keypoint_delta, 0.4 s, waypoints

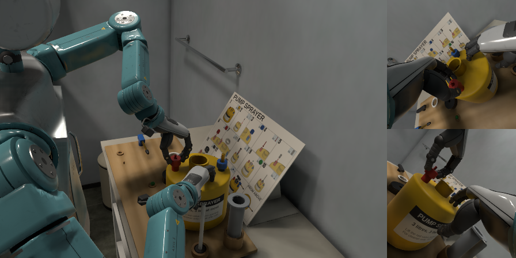R 48 546 674, 27 83 48, 40 -55 73, 70, tips 15 4 124, 23 90 125, 6 90 125. L -29 493 752, 0 100 1, -89 0 -46, 23, tips 16 -28 124, 24 -65 125, 6 -66 124. Base. Camera 696, 2 47 88, 100 -5 0

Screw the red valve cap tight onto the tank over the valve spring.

R502508502502493503492514483t500500500i500500500m500487500 L500501502510499529486500469t500481494i499509497m500510496 B500500500
